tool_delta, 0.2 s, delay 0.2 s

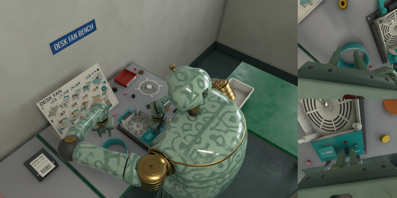R 45 1174 778, 0 100 0, 64 0 77, 13. L -237 1122 715, 0 100 -1, 99 0 10, 40. Base. Camera 1231, 0 76 65, 100 0 0

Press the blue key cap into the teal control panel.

R501500501500500500510 L500500500 B500500500
